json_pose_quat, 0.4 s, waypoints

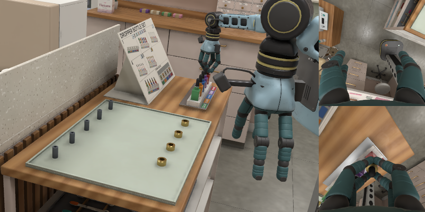R 210 -740 958, 0 0 -100, -88 -47 0, 0, tips 20 -2 130, 19 10 131, -19 7 129, -19 -6 129. L 357 403 1162, 0 0 -100, 0 -100 0, 112, tips 19 66 131, 19 -66 131, -19 -66 131, -19 66 131. Base. Camera 585 973 1459, -10 -92 -38, -99 6 10
{"right": {"position": [0.210, -0.740, 0.958], "rotation": [0.001, 0.858, -0.514, -0.001], "gripper": 0.000, "thumb": [0.020, -0.002, 0.130], "index": [0.019, 0.010, 0.131], "middle": [-0.019, 0.007, 0.129], "ring": [-0.019, -0.006, 0.129]}, "left": {"position": [0.357, 0.403, 1.162], "rotation": [0.001, -1.000, 0.000, 0.001], "gripper": 0.112, "thumb": [0.019, 0.066, 0.131], "index": [0.019, -0.066, 0.131], "middle": [-0.019, -0.066, 0.131], "ring": [-0.019, 0.066, 0.131]}, "base": [0.000, 0.000, 0.000]}

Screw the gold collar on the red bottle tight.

{"right": {"rotation": [0.000, 0.440, -0.898, -0.002], "thumb": [0.019, 0.003, 0.127], "index": [0.019, 0.003, 0.128], "middle": [-0.019, 0.003, 0.127], "ring": [-0.019, -0.003, 0.128]}, "left": {"rotation": [0.000, -1.000, 0.000, 0.001]}}
